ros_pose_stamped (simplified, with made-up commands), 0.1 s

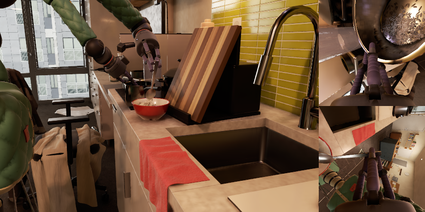R 587 -76 1125, -1 -85 -53, 47 -47 74, 19. L 588 286 1005, 70 22 -68, -34 -74 -58, 14. Camera 353 -933 1205, 27 93 -24, 96 -28 0
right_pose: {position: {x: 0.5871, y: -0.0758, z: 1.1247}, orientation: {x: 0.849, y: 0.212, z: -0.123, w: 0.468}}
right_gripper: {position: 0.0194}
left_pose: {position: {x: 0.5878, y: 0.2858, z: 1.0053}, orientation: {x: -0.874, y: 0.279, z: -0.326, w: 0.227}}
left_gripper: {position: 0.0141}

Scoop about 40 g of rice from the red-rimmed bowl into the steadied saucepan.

right_pose: {position: {x: 0.5952, y: -0.0780, z: 1.0940}, orientation: {x: 0.816, y: 0.203, z: -0.134, w: 0.524}}
right_gripper: {position: 0.0002}
left_pose: {position: {x: 0.5885, y: 0.2863, z: 1.0045}, orientation: {x: -0.873, y: 0.279, z: -0.323, w: 0.235}}
left_gripper: {position: 0.0075}
